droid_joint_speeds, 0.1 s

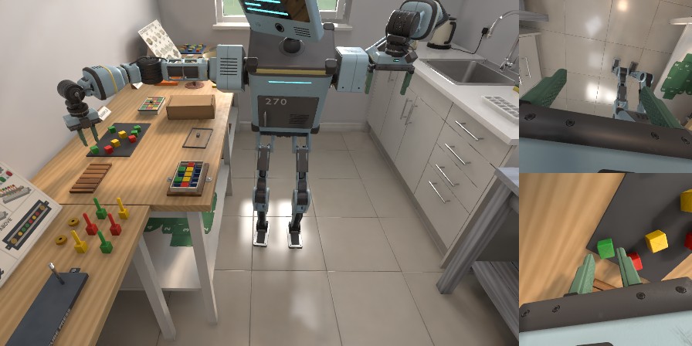R joints -35 96 57 48 -85 88 -84, 353 -789 61, -1 0 -100, -73 68 0, 33. L joints 30 129 27 122 -43 90 -140, 332 320 299, 0 0 -100, 0 -100 0, 110. Torso joints 394. Base. Camera 1331 -51 675, -80 -5 -60, -6 100 1

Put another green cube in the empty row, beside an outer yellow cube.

[-0.16, 0.01, -0.10, -0.01, 0.17, -0.20, -0.01, 0.70, 0.00, 0.00, 0.00, 0.00, 0.00, 0.00, 0.00, 0.00, 0.000, 0.000, 0.000, 0.00]
